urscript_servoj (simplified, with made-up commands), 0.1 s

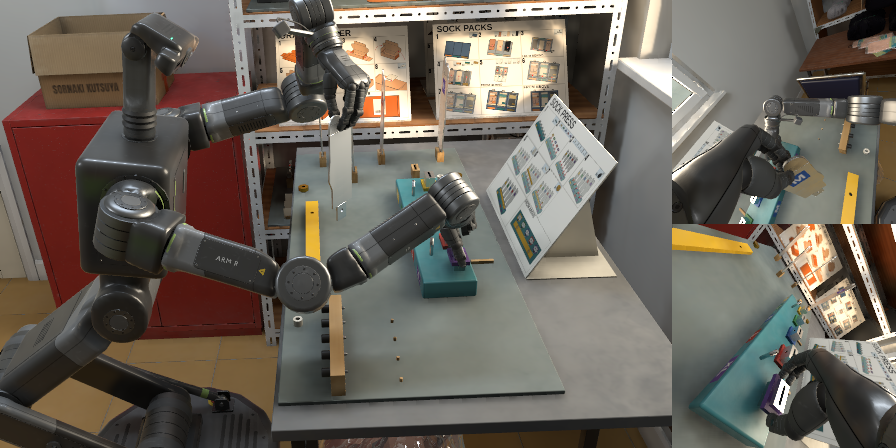R joints 80 16 -36 56 76 -84 -70, 678 -105 83, 29 6 -95, 0 100 6, 49, tips 15 13 125, 23 78 125, 6 75 125, -10 43 56, -22 42 50. L joints 108 8 -41 88 79 -108 35, 451 -35 348, -11 -7 -99, -72 69 3, 0, tips 15 -39 124, 23 -54 125, 7 -53 125, -10 -40 58, -21 -39 54. Torso joints 179. Base. Camera 392 -1267 807, 3 87 -48, 100 -5 -4
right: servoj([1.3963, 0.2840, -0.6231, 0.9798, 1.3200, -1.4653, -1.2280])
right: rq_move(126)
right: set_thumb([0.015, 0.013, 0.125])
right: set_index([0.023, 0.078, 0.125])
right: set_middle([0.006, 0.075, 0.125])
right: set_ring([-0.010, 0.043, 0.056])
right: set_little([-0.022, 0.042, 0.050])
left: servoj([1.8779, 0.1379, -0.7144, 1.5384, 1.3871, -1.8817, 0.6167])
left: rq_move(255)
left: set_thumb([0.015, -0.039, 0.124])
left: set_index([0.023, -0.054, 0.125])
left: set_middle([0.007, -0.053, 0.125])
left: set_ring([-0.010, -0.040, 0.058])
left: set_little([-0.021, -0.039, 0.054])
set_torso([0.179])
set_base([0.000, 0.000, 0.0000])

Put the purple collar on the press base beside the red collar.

right: servoj([1.3756, 0.2943, -0.6478, 0.9848, 1.3358, -1.4347, -1.2387])
right: rq_move(164)
right: set_thumb([0.017, 0.032, 0.122])
right: set_index([0.023, 0.066, 0.123])
right: set_middle([0.006, 0.068, 0.124])
right: set_ring([-0.010, 0.042, 0.056])
left: servoj([1.8803, 0.1372, -0.7138, 1.5366, 1.3878, -1.8827, 0.6167])
left: rq_move(254)
left: set_thumb([0.017, -0.055, 0.118])
left: set_index([0.022, -0.048, 0.122])
left: set_middle([0.006, -0.046, 0.122])
left: set_ring([-0.010, -0.040, 0.059])
left: set_little([-0.020, -0.038, 0.054])
set_base([0.000, 0.000, -0.0006])
